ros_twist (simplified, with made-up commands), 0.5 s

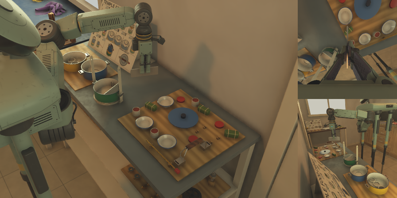R 676 125 1011, 0 -1 -100, -44 -90 1, 2. Base. Camera 36 -776 1742, 46 63 -63, 80 -59 0

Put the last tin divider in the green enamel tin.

twist: {linear: {x: -0.084, y: 0.198, z: 0.068}, angular: {x: 0.01, y: 0.00, z: 0.73}}
gripper: {position: 0.000}
cmd_vel: {linear: {x: 0.000, y: 0.000}, angular: {z: 0.000}}
